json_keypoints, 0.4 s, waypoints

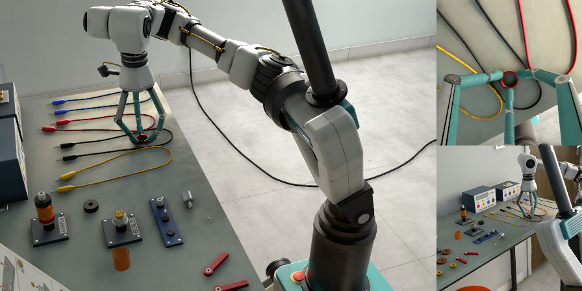R 478 -231 12, 0 0 -100, -90 -43 0, 27, tips 0 -19 199, 18 10 199, -18 11 199. Camera 668 879 766, -27 -77 -57, -94 33 0
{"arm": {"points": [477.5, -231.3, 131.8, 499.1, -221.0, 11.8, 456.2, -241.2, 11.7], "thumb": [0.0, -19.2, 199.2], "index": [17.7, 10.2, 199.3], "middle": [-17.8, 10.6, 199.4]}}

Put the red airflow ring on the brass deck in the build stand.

{"arm": {"points": [478.0, -231.0, 137.4, 492.8, -224.0, 17.4, 463.5, -237.8, 17.4], "thumb": [0.0, -15.0, 198.0], "index": [13.8, 7.9, 198.2], "middle": [-13.5, 8.1, 198.2]}}
